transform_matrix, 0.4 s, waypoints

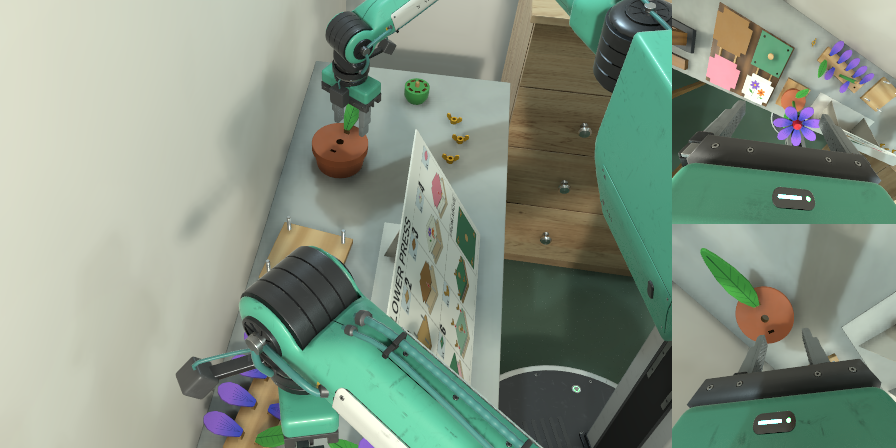R 444 -527 145, -3 -3 -100, -68 73 0, 52. L 600 242 463, 0 0 -100, 0 -100 0, 110. Base. Camera 614 553 1143, -8 -63 -77, -99 13 0
right matrix: -0.734 -0.679 -0.026 0.444 -0.678 0.735 -0.026 -0.527 0.037 -0.001 -0.999 0.145; gripper: 0.052
left matrix: 1.000 0.000 -0.003 0.600 0.000 -1.000 0.001 0.242 -0.003 -0.001 -1.000 0.463; gripper: 0.110
base: 0.000 0.000 0.000

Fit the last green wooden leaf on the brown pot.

right matrix: -0.933 -0.359 -0.022 0.475 -0.359 0.933 -0.005 -0.371 0.022 0.004 -1.000 0.149
left matrix: 1.000 0.000 -0.003 0.600 0.000 -1.000 0.000 0.242 -0.003 0.000 -1.000 0.463
